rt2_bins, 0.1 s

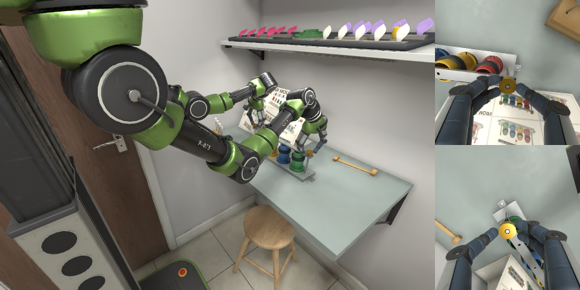R 724 -148 995, -2 0 -100, -89 45 2, 30, tips 0 -24 146, 12 22 147, -12 24 146. L 726 181 994, 0 -2 -100, -3 100 -2, 24, tips 0 22 143, 12 -20 146, -12 -18 145. Base. Camera 51 -568 1484, 43 74 -52, 84 -54 -8

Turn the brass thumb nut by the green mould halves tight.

0 128 128 128 128 128 130 194 128 128 128 128 129 128 128 128 128 128 128 128 128 128 129 213 128 128 128 128 128 128 128 128 128 128 128 128
